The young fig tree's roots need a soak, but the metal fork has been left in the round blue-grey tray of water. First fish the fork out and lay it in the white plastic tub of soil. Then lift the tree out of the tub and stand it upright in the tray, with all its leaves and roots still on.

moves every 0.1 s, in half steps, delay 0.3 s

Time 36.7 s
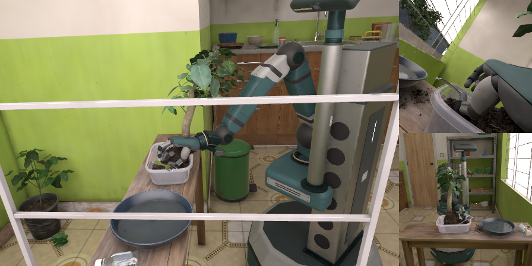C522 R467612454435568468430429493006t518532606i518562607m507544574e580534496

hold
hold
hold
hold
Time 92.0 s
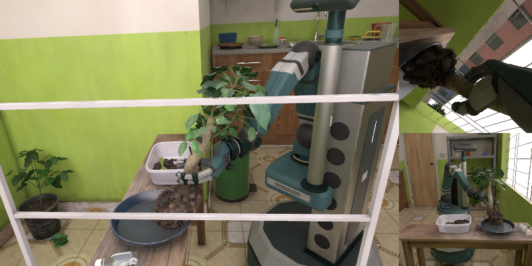C522 R485592407400505493507500400045t515517625i524577626m506577626e588533487

hold
hold
hold
hold
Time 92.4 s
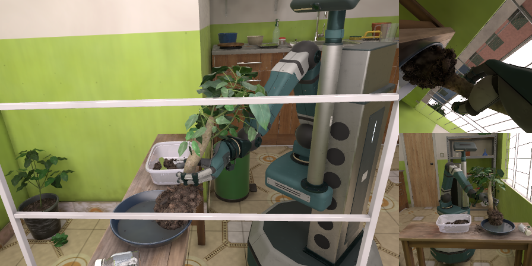C522 R485592407400505493507500400045t515517625i524577626m506577626e588533487

hold
hold
hold
hold
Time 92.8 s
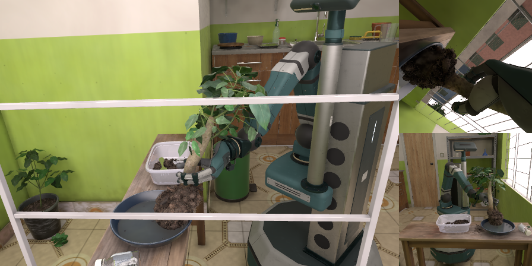C522 R485592407400505493507500400045t515517625i524577626m506577626e588533487

hold
hold
hold
hold
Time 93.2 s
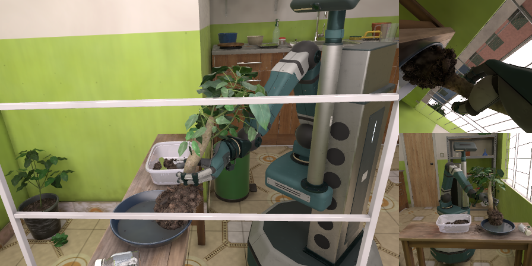C522 R485592407400505493507500400045t515517625i524577626m506577626e588533487

hold
hold
hold
hold
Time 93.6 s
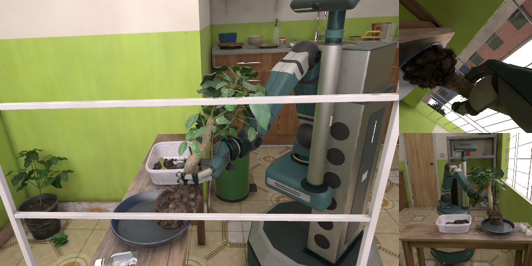C522 R485592407400505493507500400045t515517625i524577626m506577626e588533487

hold
hold
hold
hold
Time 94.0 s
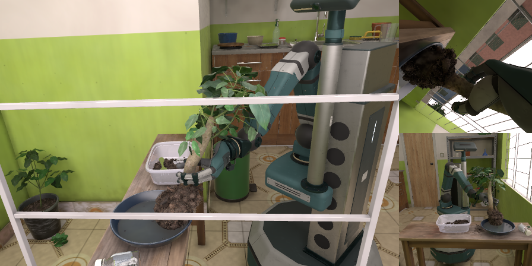C522 R485592407400505493507500400045t515517625i524577626m506577626e588533487

hold
hold
hold
hold
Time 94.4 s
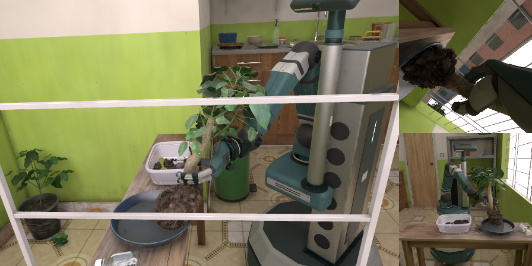C522 R485592407400505493507500400045t515517625i524577626m506577626e588533487

hold
hold
hold
hold
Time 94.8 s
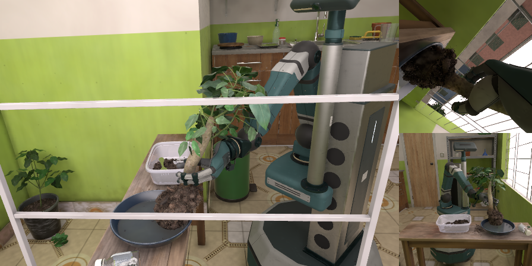C522 R485592407400505493507500400045t515517625i524577626m506577626e588533487

hold
hold
hold
hold
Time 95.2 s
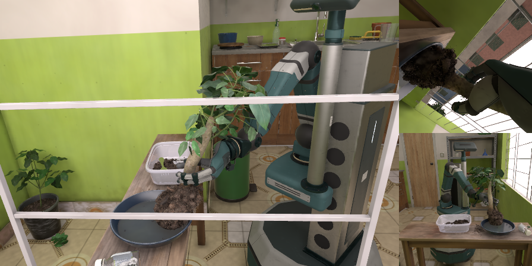C522 R485592407400505493507500400045t515517625i524577626m506577626e588533487

hold
hold
hold
hold
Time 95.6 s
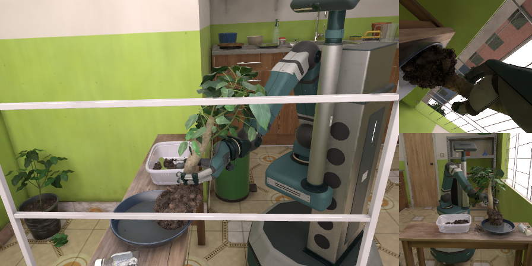C522 R485592407400505493507500400045t515517625i524577626m506577626e588533487

hold
hold
hold
hold
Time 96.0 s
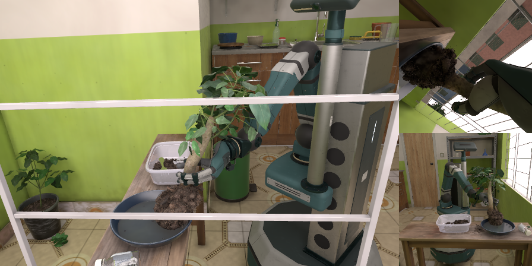C522 R485592407400505493507500400045t515517625i524577626m506577626e588533487

hold
hold
hold
hold
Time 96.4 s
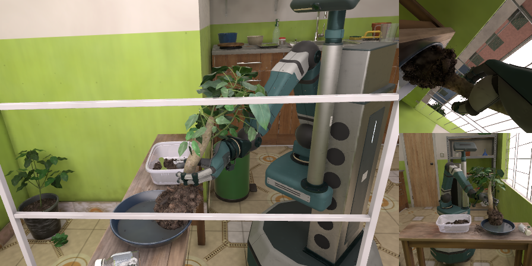C522 R485592407400505493507500400045t515517625i524577626m506577626e588533487

hold
hold
hold
hold
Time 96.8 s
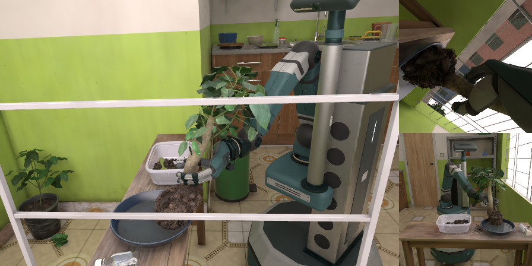C522 R485592407400505493507500400045t515517625i524577626m506577626e588533487

hold
hold
hold
hold
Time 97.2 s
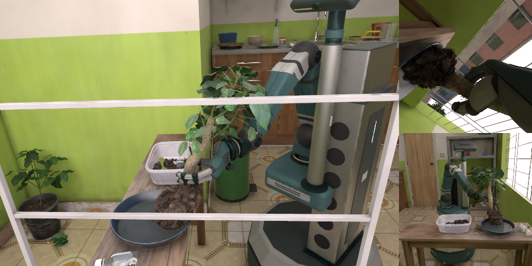C522 R485592407400505493507500400045t515517625i524577626m506577626e588533487

hold
hold
hold
hold
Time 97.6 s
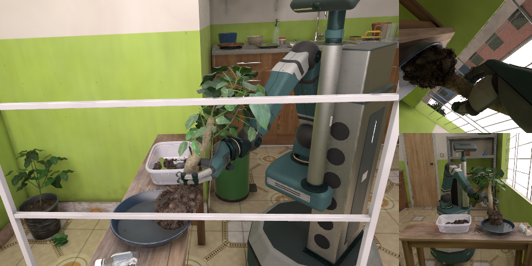C522 R485592407400505493507500400045t515517625i524577626m506577626e588533487

hold
hold
hold
hold
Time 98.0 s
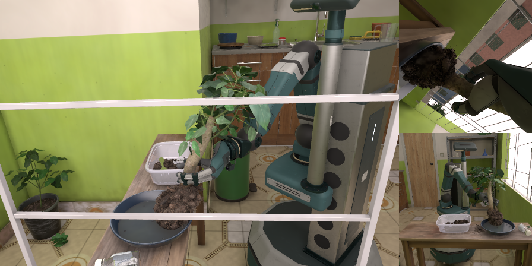C522 R485592407400505493507500400045t515517625i524577626m506577626e588533487

hold
hold
hold
hold
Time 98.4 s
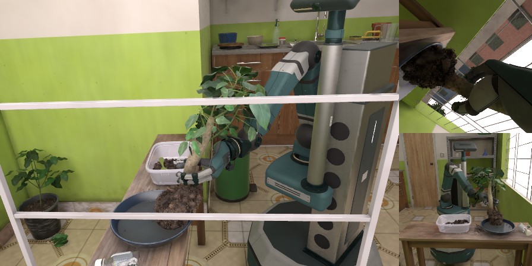C522 R485592407400505493507500400045t515517625i524577626m506577626e588533487

hold
hold
hold
hold
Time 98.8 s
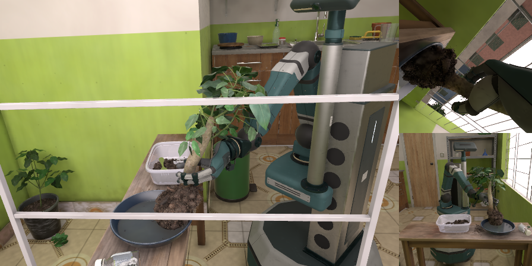C522 R485592407400505493507500400045t515517625i524577626m506577626e588533487

hold
hold
hold
hold
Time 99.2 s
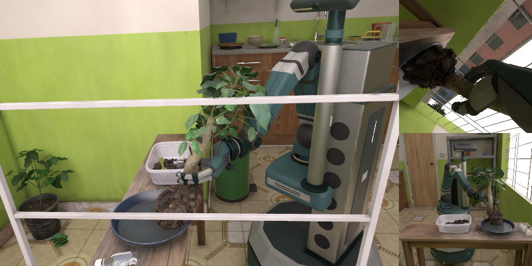C522 R485592407400505493507500400045t515517625i524577626m506577626e588533487

hold
hold
hold
hold
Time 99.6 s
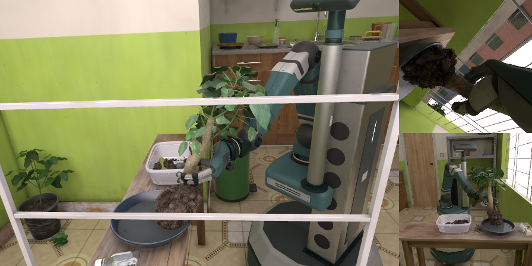C522 R485592407400505493507500400045t515517625i524577626m506577626e588533487

hold
hold
hold
hold
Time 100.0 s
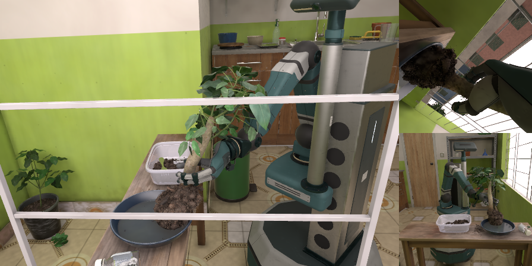C522 R485592407400505493507500400045t515517625i524577626m506577626e588533487

hold
hold
hold
hold
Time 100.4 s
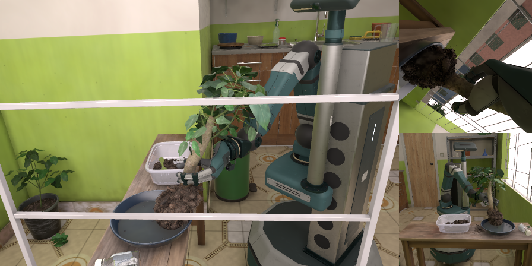C522 R485592407400505493507500400045t515517625i524577626m506577626e588533487

hold
hold
hold
hold
